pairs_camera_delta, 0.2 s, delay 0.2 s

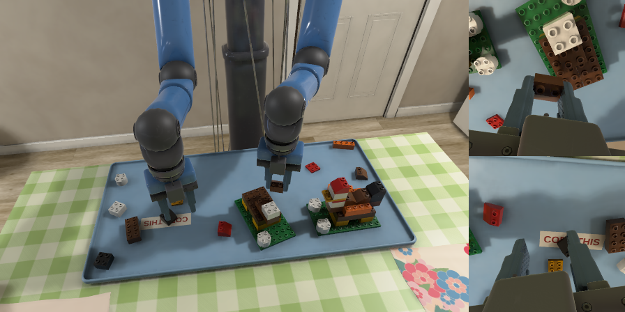R -123 118 683, 5 73 68, -93 27 -23, 46. L 104 65 736, 4 72 70, -97 -14 19, 30. Base. Camera 674, -4 -72 -69

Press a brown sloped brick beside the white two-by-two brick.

R: position x=-96 y=+20 z=+36 rotation rx=+1.1 ry=+0.4 rz=+0.8 | L: position x=-24 y=+10 z=-17 rotation rx=-1.1 ry=-18.9 rz=-18.3 grip=-30 | base forward=+0 left=+0 turn_left=+0.0
